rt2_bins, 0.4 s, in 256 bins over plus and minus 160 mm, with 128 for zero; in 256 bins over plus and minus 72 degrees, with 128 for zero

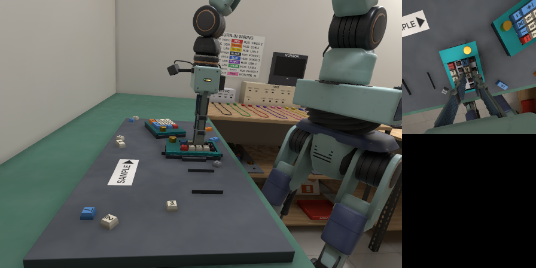R 425 -133 67, 0 0 -100, -40 -92 0, 21. Camera 747 374 253, -52 -80 -29, -85 52 10

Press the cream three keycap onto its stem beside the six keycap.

0 128 129 133 128 128 128 217
